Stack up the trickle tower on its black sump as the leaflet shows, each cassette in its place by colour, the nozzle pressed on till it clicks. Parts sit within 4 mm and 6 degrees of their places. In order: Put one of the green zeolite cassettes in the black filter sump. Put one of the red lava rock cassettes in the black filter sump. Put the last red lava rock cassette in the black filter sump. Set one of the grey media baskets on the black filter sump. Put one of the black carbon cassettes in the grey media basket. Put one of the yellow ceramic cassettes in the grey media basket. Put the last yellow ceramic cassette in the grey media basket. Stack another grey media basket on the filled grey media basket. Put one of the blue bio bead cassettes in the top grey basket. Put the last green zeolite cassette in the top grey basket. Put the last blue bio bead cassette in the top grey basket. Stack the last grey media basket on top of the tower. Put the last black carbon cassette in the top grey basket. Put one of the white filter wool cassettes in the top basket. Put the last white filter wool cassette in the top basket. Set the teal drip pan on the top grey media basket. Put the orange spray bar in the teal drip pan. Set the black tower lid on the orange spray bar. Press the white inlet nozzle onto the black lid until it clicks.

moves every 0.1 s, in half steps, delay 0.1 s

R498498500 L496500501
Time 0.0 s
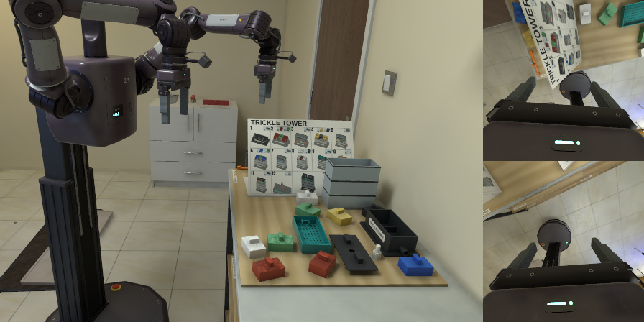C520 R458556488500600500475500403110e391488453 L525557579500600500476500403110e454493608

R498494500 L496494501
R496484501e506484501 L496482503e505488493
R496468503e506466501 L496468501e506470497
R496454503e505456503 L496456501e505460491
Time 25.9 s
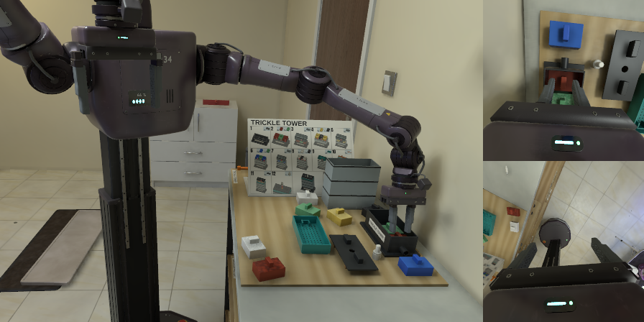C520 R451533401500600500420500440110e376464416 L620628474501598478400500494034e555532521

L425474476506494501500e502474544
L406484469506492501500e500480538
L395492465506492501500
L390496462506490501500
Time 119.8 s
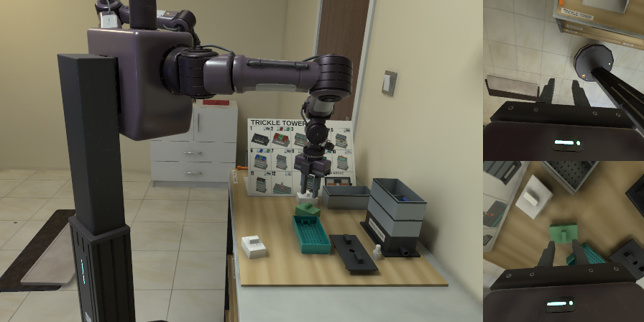C520 R563625521501600500574499432034e551522456 L451565606500600501517501401034e377487609

hold
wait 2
R500498498
R501500496
hold
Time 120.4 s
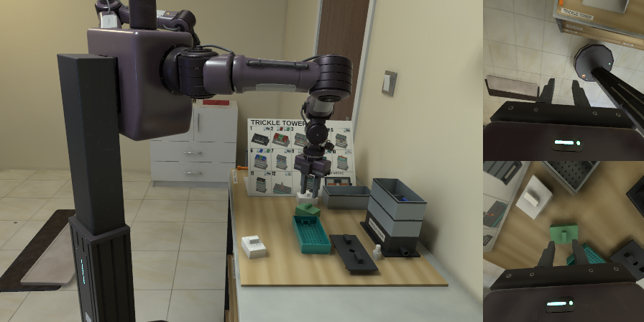C520 R563625522501600500574499433034e551522456 L451565606500600501517500401034e377487609

hold
hold
R500516498500502500500
R501532496500504502500
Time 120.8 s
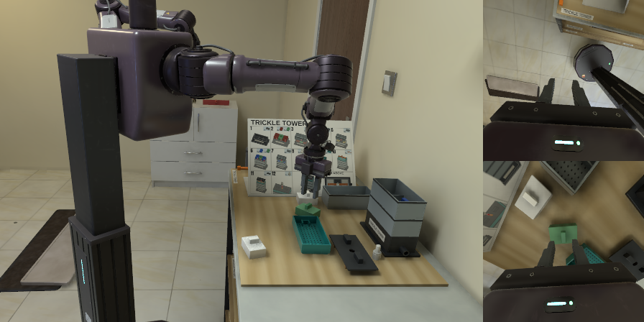C520 R563625521501600500574499432034e551522456 L451565606500600501517501401034e377487609

R501538496
R500536500
R498528498
R498518498
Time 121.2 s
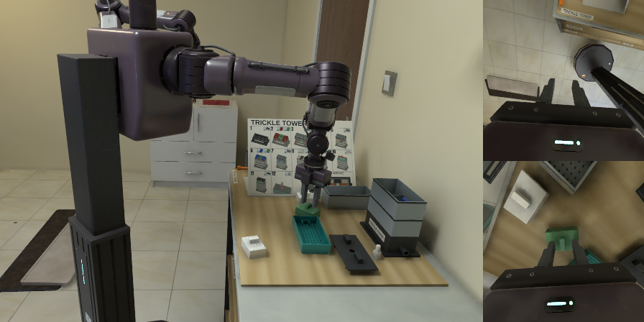C520 R564634521499600500573500431034e552525458 L451565606500600501517501401034e377487609

hold
R498500498
hold
hold
R498498500500500498466
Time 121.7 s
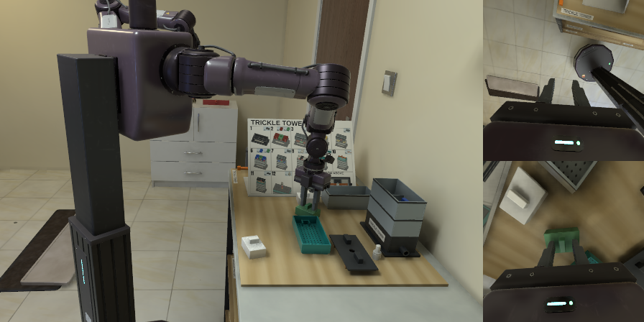C520 R564636521500600500573500431034e552527459 L451565606500600501517501401034e377487609

hold
hold
hold
hold
